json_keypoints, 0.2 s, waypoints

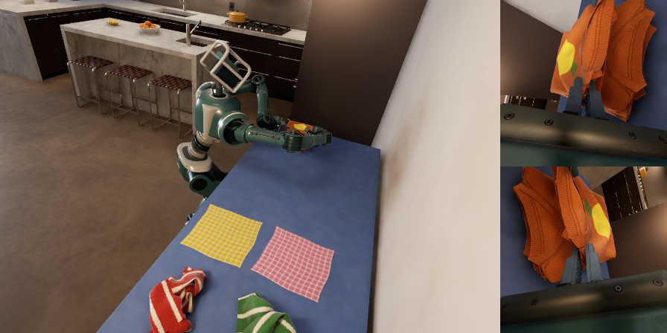R 529 -196 931, 14 89 -43, 36 36 86, 9. L 436 -97 930, 89 14 -43, -36 -37 -86, 7. Base. Camera -474 -1454 1761, 37 73 -57, 92 -39 10
{"right": {"points": [511.8, -302.4, 982.6, 523.3, -200.7, 918.4, 533.8, -190.3, 943.2]}, "left": {"points": [329.0, -114.5, 982.3, 430.9, -102.2, 918.6, 440.5, -92.2, 941.7]}, "base": [0.0, 0.0, 0.000]}

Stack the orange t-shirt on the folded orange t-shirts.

{"right": {"points": [509.6, -306.1, 970.8, 521.9, -203.6, 908.2, 530.9, -194.6, 929.8]}, "left": {"points": [326.5, -117.5, 971.0, 429.1, -104.5, 908.9, 437.5, -95.7, 929.2]}, "base": [-0.1, 0.1, 0.000]}
